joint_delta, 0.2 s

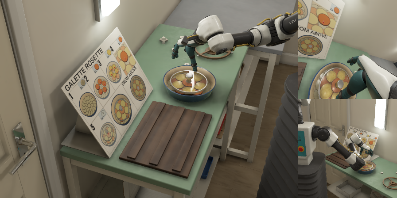R joints -8 47 121 11 -101 82, 358 -471 138, 0 0 -100, 39 -92 0, 96, tips 15 -13 123, 24 106 124, 7 106 125, -10 40 66, -22 39 59. Torso joints 430. Base. Camera 833 802 1033, -19 -76 -63, -97 25 0

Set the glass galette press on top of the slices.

R585505456525475450500t500500500i500500500m500500500r500500499l500500500 B500500500
